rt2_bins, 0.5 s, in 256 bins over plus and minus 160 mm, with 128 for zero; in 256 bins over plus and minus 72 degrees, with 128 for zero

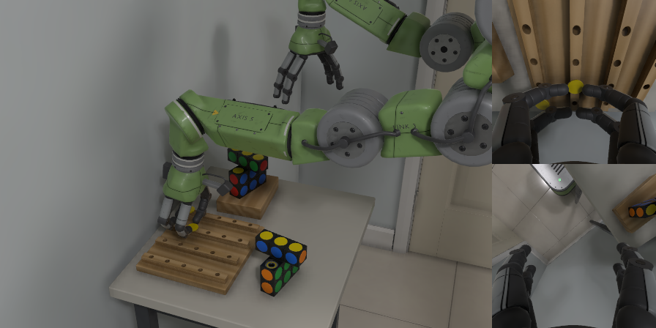R 460 -260 966, 0 0 -100, 65 76 0, 126, tips 18 -74 147, 18 74 147, -18 74 147, -18 -74 147. L 611 115 808, 14 -1 -99, 5 100 0, 17, tips 18 18 131, 18 -15 130, -18 -10 128, -18 11 128. Base. Camera 156 949 1518, 31 -80 -52, -94 -35 -2

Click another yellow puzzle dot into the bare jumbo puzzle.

0 128 128 128 128 128 128 0 128 128 128 128 128 128 128 128 128 128 128 128 113 128 178 129 129 112 251 128 127 128 128 129 128 128 129 128 128 128 128 128 128 128
